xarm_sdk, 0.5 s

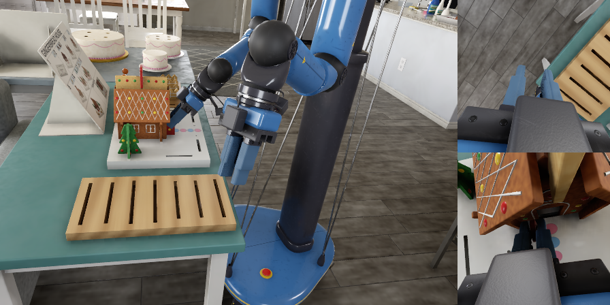R 408 -71 70, 64 -11 -76, -17 -99 0, 12. L 413 448 217, 28 19 -94, 31 -94 -10, 26. Base. Camera 625 903 549, -35 -79 -50, -93 35 9
right.set_servo_cartesian([407.5, -71.1, 69.7, 179.8, -40.2, -9.8])
right.set_gripper_position(108)
left.set_servo_cartesian([412.8, 448.2, 217.4, -173.9, -18.9, 16.4])
left.set_gripper_position(235)
base.move(0.0, 0.0, 0.0)

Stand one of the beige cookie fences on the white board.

right.set_servo_cartesian([394.3, -68.5, 84.8, 179.7, -40.1, -9.7])
right.set_gripper_position(144)
left.set_servo_cartesian([413.0, 448.1, 217.2, -173.9, -18.9, 16.4])
